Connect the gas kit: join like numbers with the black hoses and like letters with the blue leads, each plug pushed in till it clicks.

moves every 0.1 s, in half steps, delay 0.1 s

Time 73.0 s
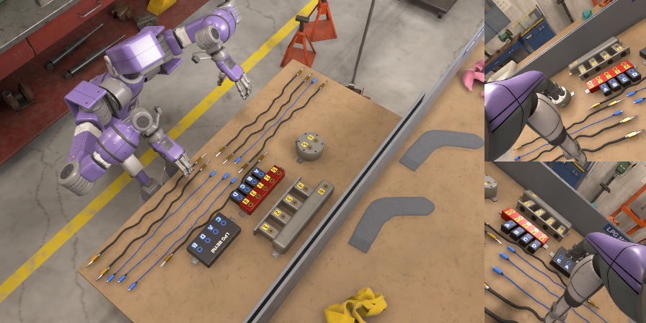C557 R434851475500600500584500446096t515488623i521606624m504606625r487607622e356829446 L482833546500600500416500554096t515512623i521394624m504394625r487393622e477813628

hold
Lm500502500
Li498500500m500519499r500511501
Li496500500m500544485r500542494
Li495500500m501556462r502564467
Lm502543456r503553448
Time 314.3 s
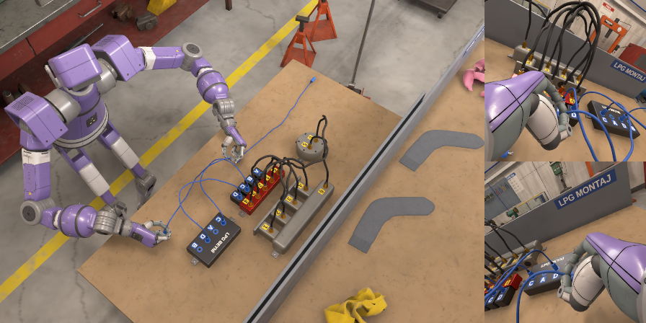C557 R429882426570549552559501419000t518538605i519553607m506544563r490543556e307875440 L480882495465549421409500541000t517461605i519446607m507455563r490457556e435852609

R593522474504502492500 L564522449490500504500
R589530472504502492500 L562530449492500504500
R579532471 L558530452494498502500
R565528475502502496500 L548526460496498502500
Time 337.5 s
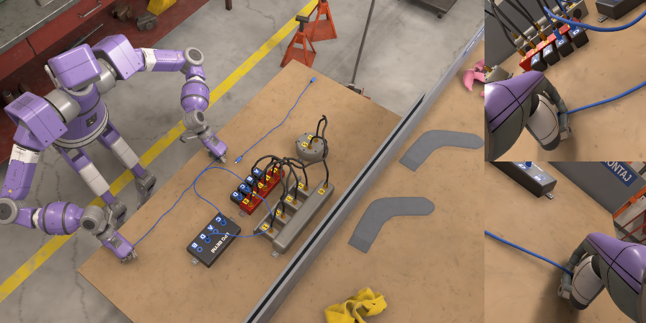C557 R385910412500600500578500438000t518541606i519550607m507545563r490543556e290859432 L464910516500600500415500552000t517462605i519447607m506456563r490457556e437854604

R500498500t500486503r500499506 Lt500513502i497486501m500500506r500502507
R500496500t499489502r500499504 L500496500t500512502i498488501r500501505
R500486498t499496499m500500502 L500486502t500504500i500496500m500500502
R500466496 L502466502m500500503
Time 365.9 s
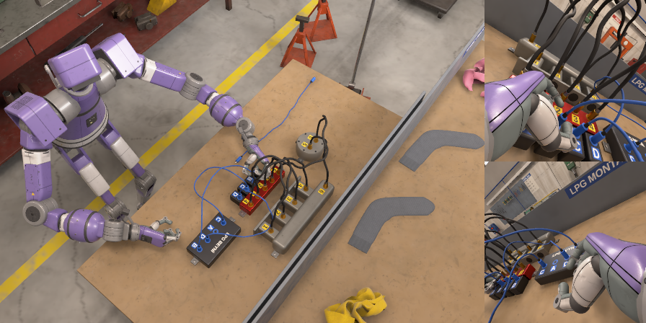C557 R430890432567541562568500427015t517526607i517568608m506543574r490540566e309874439 L502894484467538414406497534018t517476607i517430608m506457571r490460565e438865581

R480478495489498512500 L483490567506502494500r500500501
R484472503487498513500 L472490583512502495500
R487474513485498517500 L464492591516504495500
R491474516483496519500 L460492592516504495500
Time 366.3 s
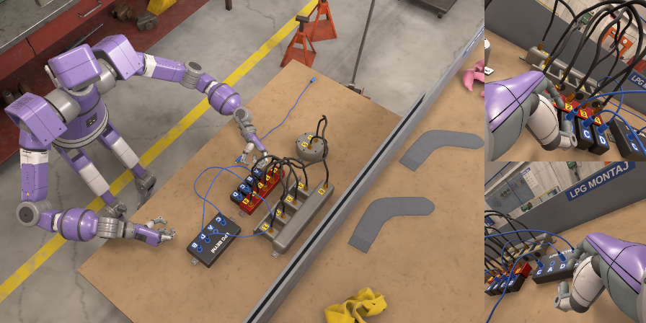C557 R426885431563549560569500427014t517527607i517568608m506543574r490540566e306870436 L499892498469544416406500535014t517473607i517433608m506456574r490460567e436861596

R491474516483496517500 L460490590518504493500
R491476516483498517500 L462490590520504493500e482418585
R491476518481498519500 L464488595522504491500e483404577
R493478520481496519500 L466486593524504491500
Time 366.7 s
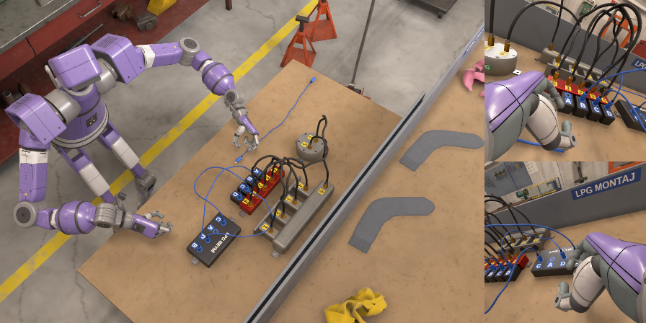C557 R424880434554565553570500429014t517527607i517568608m506543574r490540566e307866433 L490890518470557424407500537014t517473607i517433608m506456574r490460566e432847617

R495480520481496519500 L470484591528504489500
R497482522481496519500 L478484587531506487500
R499486524479496519500 L484486585531506487500
R501494522479496519500 L497488578531506487500
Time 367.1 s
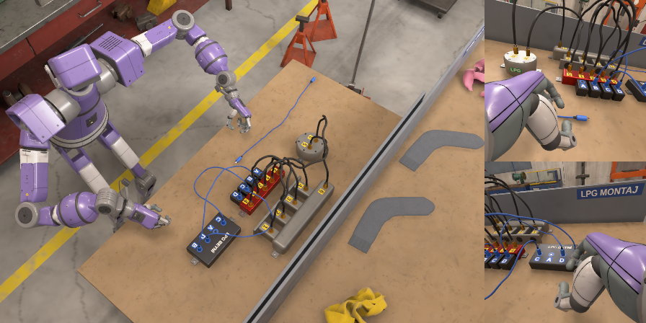C557 R422876438543579544572500430014t517527607i517568608m506543574r490540566e311862430 L484888539474574438408500539014t517473607i517433608m506456574r490460566e428821628

R505500524479494521500 L509488570531508485500
R509506524479494521500 L524492557531510485500
R513512523479496521500 L536496548533510485500
R515516519479496519500 L545500534529508487500
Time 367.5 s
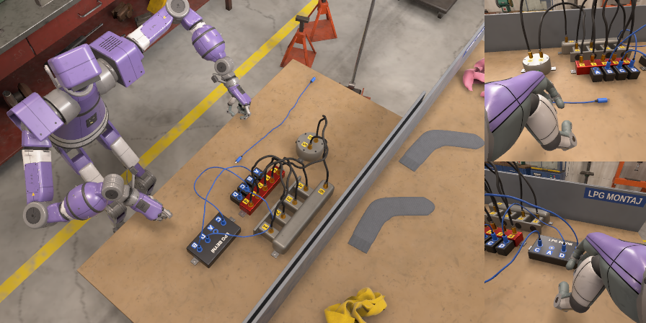C557 R422876443529590532574500433014t517527607i517568608m506543574r490540566e320860429 L486886555479588458410500544014t517473607i517433608m506456574r490460566e426805628

R517518515481496517500 L549500522525508487500e523482471
R514516511485496511500 L540502512519506489500
R510510506492498508500 L526502505512504493500
R504506504 L514500503
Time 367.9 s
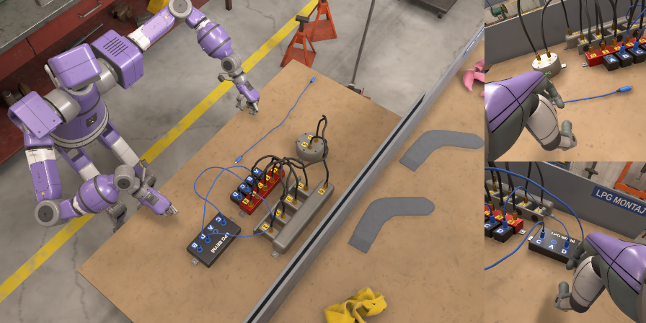C557 R425880445517597519576499435014t517527607i517568608m506543574r490540566e329859430 L495886561486596476413500549014t517473607i517433608m506456574r490460566e431801622

hold
L500500500500500500500
hold
hold
R500500500498500500500 B500502500
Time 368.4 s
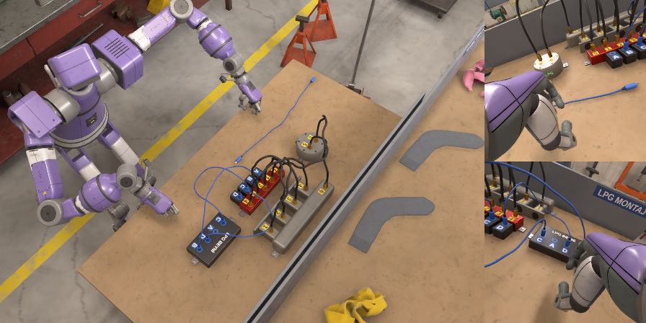C557 R425881446515597518576500435014t517527607i517568608m506543574r490540566e331859431 L497886561487597479413500550014t517473607i517433608m506456574r490460566e431801621

B500505500
B500509500
B500513500
B500516500
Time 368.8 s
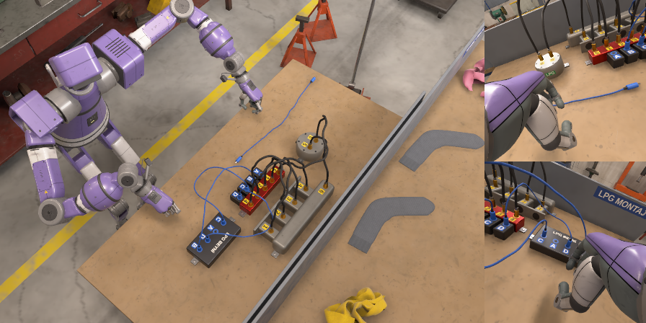C557 R426881447515597517576499435014t517527607i517568608m506543574r490540566e332859432 L498886563487597479413500550014t517473607i517433608m506456574r490460566e433801622

B500520500
B500523500
B500525500
B500528499
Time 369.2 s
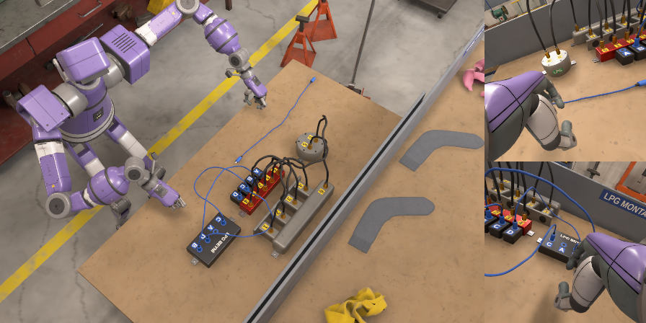C557 R432881454515597517576499435014t517527607i517568608m506543574r490540566e337859439 L503886569487597479413500550014t517473607i517433608m506456574r490460566e438801629

B500531499
B500533500
B500534500
B500536500
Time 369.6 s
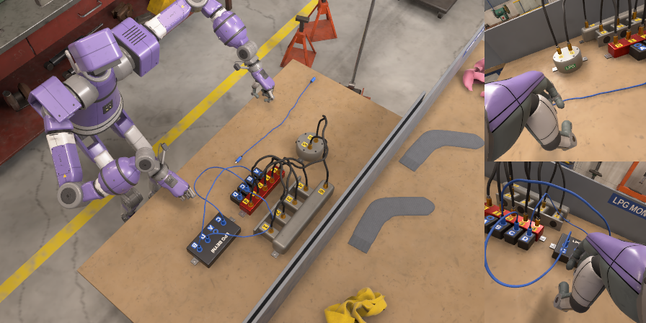C557 R440881464516597517576499435014t517527607i517568608m506543574r490540566e346859449 L512886579487597479413500550014t517473607i517433608m506456574r490460566e446801639

B500537500
B501538500
B501538500
B500539500
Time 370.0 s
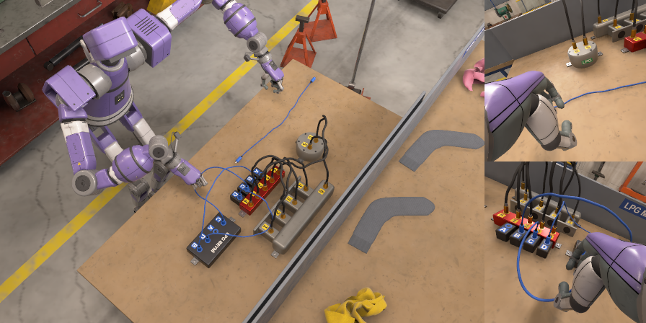C557 R450881476515597517576499435014t517527607i517568608m506543574r490540566e356859461 L522886592487597478413500550014t517473607i517433608m506456574r490460566e457801651

B500538500
L498500500 B500539499
B500537499
B500536500
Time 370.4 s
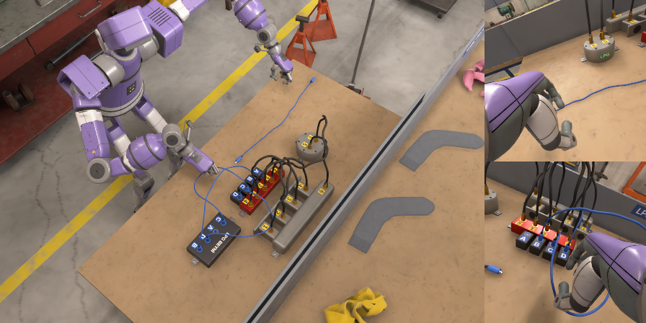C557 R461881489516597517576499435014t517527607i517568608m506543574r490540566e366859474 L533886604487597479414500550014t517473607i517433608m506456574r490460566e467801664

B500533500
B500532500
B500529500
B500527500
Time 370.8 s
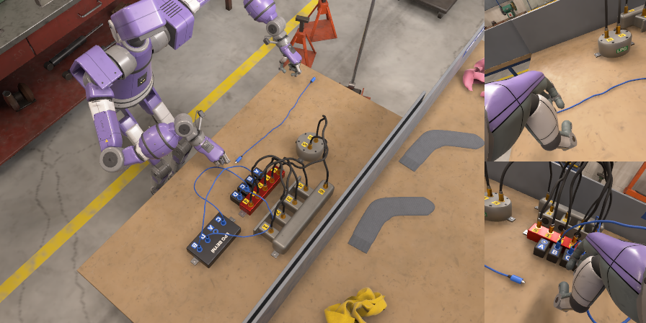C557 R470881501515597517576499435014t517527607i517568608m506543574r490540566e376859486 L542886616487597478414500550014t517473607i517433608m506456574r490460566e477801676

B500524500
B500521500
B500517500
B500514500
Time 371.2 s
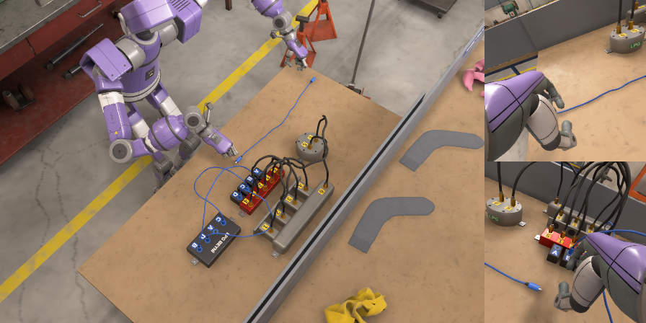C557 R477881509515597517576499435014t517527607i517568608m506543574r490540566e382859494 L549886624487597478414500550014t517473607i517433608m506456574r490460566e484801684

B500510500
B500507500
hold
hold
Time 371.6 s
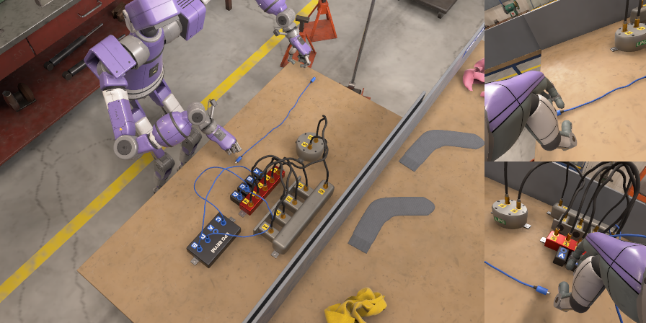C557 R480881513515597517576499435014t517527607i517568608m506543574r490540566e385859498 L552886628487597478414500550014t517473607i517433608m506456574r490460566e487801688

hold
hold
hold
R504504502498500502500 L512502501504502498500
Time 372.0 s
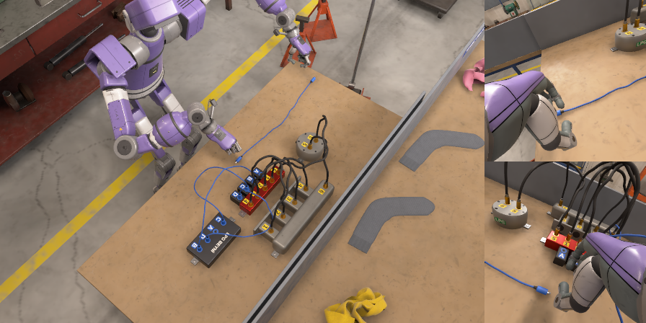C557 R480881512516597517576499435014t517527607i517568608m506543574r490540566e385859498 L552886628487597479414500550014t517473607i517433608m506456574r490460566e487801688

R510510504494498506500 L526502499508504494500
R518518505489496512500 L546504498512506491500
R524524507485496513500 L564508497517508487500
R526526507483496513500 L574510495521510487500
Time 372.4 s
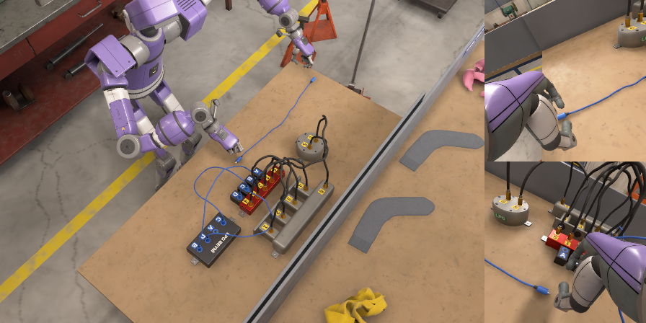C557 R482883513511599513577500436014t517527607i517568608m506543574r490540566e389859499 L558887628490598484415500553014t517473607i517433608m506456574r490460566e490802685

R526528507483496513500 L574510491521510487500
R520522503485496511500 L556508490515508489500
R514512503492498508500 L534504491508506492500
R506506502 L516502497
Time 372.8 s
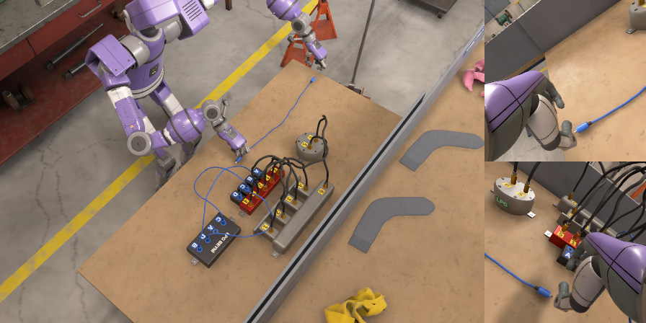C557 R487888514501600502579500439014t517527607i517568608m506543574r490540566e398858502 L572889627498600498419499558014t517473607i517433608m506456574r490460566e497805674

R500502500498500500500
L500500500
hold
hold
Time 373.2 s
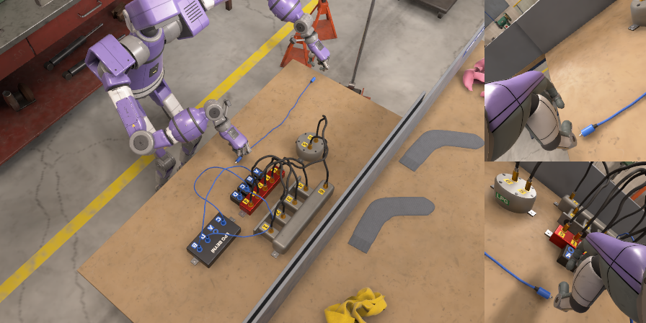C557 R487889514500600500579500439014t517527607i517568608m506543574r490540566e399858502 L575889627500600500420500559014t517473607i517433608m506456574r490460566e498806672

hold
R504526510i500499499 L492526496t500498500
R507554520t500506498i501493497m500500498r500500499 L482554489t500496498i501505498m500500499r500500499
R509574526t500501500i500497500m501500500r500500501 L479572487t500500499i500502500m500500501
R509576524t501505498i501495498m500500499r500500499e499528520 L478576489t500498499i500504499m499500500
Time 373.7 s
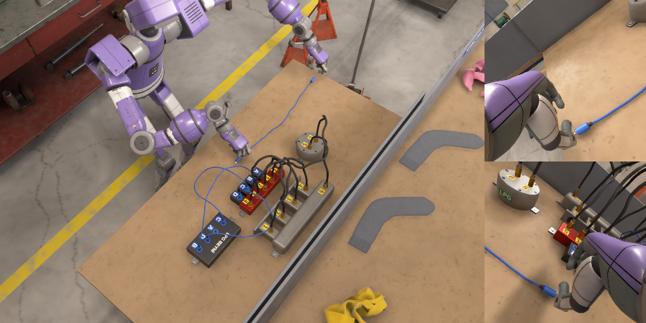C557 R488895516500600500579500439012t517528606i517566607m506543574r490540566e399861504 L573895626499600500420500559012t517472606i517434607m506456574r490460566e499808671

R503566514t501512495i502489495m500500498r500500498 L486566493t502489496i502510496m500500498r500500498
R500548504t500502501i500498501m500500501r500500501 L496548498t500497501i500503501m500500501r500500501
R500530500t500500502i500498503r500500501 L500530500t500498501i500503501m500500501r500500501
R500518500t500498503i500499504 L500518500i500502503
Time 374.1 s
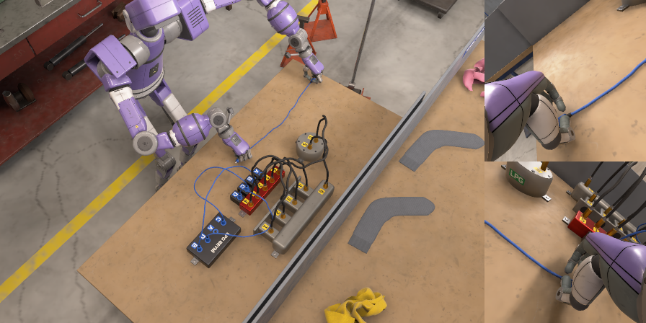C557 R489909519500600500579500439000t518537603i519557604m506543572r490540564e398866508 L570909624499600500420500559000t518464604i519442605m506457573r490460565e502814668

R500508500t500501501 L500510500t500499499i500503499m500500499r500500499
Rt500503500i501495500 Lt501498498i501504498m500500498r500500498
R500502500t499504500i500495500 Lt501495498i501505498m500500497r500500497
Rt500504500i500495500 Lt501495499m500500497r500500497
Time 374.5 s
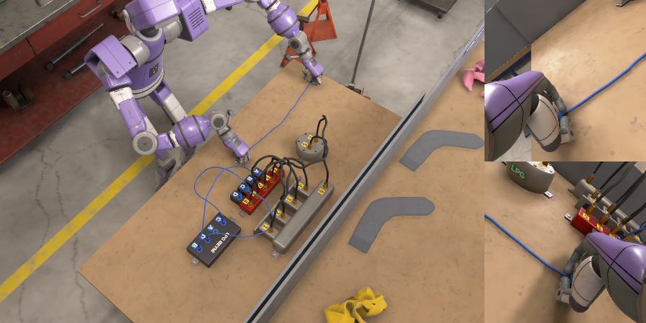C557 R489911519500600500579500439000t518535606i519556608m507543574r490540566e398867508 L570911624500600500420500559002t518466605i519442607m506457573r490460565e502816667

Rt501505497i501494497m500500499r500500499 Lt500495499i500505499m500500497r500500497
Rt502514491i503486491m500500497r500500497 Lt500495499i500504499m500500497r500500497
R500498500t503522485i505479484 L500496500t500494498i501506498m500500497
R500492500t503522485m500500497r500500497 L500492500t500493497i501506497m500500497r500499498
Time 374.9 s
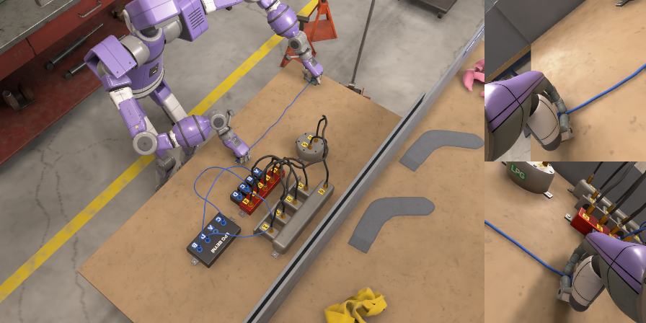C557 R489911519500600500579500439000t518537606i519553608m507543573r490540565e398867508 L570911624500600500420500559000t518463605i519445606m506457569r490460561e502816667

Rt503520487i504482486m500500497r500500497 Lt501492497i502507497m500500497r500499498
Rt502516491i503485490m500500497 L500498500t501492496i502508496r500499498
Rt501511494i502489493m500500497r500500497 Lt501491496i501509496m500499498r500499498
Rt501510495i502490494m500500497r500501497 Li500509495m500499498r500499498
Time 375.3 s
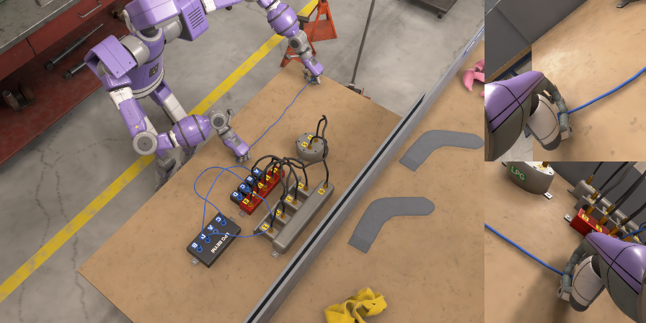C557 R489910519500600500579500439000t518538606i519553607m507543569r490540561e398867508 L570910624500600500420500559000t518462605i521446607m506457566r490459559e502815668

Rm500500497 Lt501491496i500509495r500499498
Rm500500497r500501497 Lm500499498
R500498500
R500496500502500498500m500501497r500501498 L500498500498498500500
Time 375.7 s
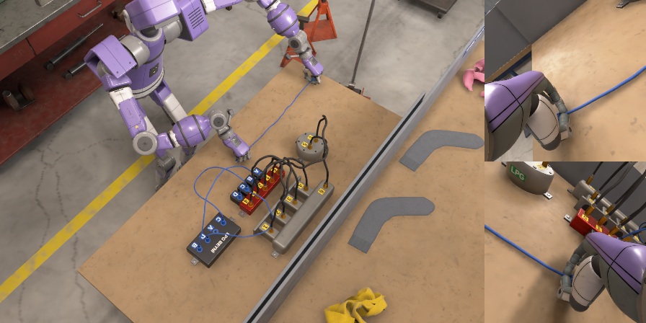C557 R489910519500600500579500439000t518538606i519553608m507543566r490541558e398867508 L570910624500600500420500559000t517462605i519446607m506456564r490458557e502815668

R500494500504502496500 L500494500496498502500
R500492500510506492500 L498492500490496508500
R502488502515508487500 L498490500483492511500
R502486504519510483500 L498486500479488513500
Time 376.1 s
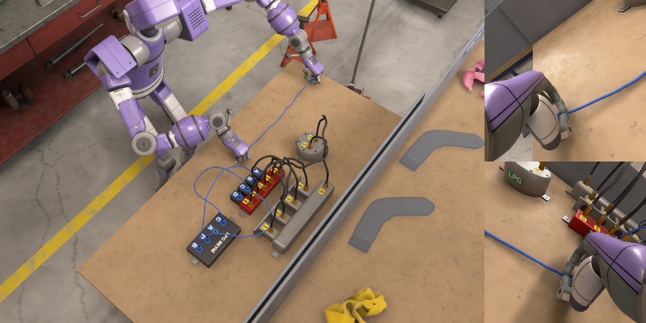C557 R489909519503600504578500437000t518538606i519553608m507544563r490542556e397867508 L570909624497600496418500558000t517462605i519446608m506455563r490458556e501816670

R500486502523514479500 L498484498475488515500
R500484502523514477500 L498484498471488517500
R502484504523514479500e472510499 L496484498471486517500
R506484506521514479500 L494482494471486515500
